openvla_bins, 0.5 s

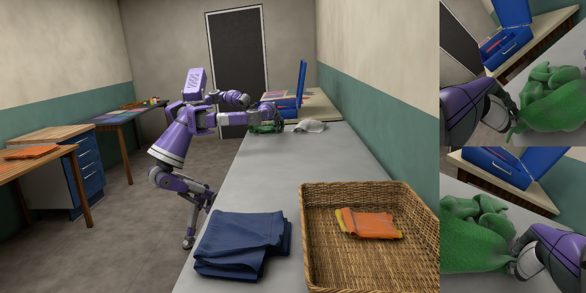R 428 -113 2299, 9 96 26, 62 -25 74, 3, tips 16 41 122, 20 58 124, 4 60 125, -12 55 122. L 247 -179 2362, 12 95 29, -34 31 -89, 0, tips 16 -41 123, 21 -56 126, 4 -54 125, -12 -49 121. Base. Camera 608, -12 -95 -28

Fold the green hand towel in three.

127 118 125 130 130 126 0 128 128 128 128 128 128 128 128 128 128 128 128 128 125 127 128 130 128 0 128 128 128 128 128 128 128 128 128 128 128 128 128 128 128
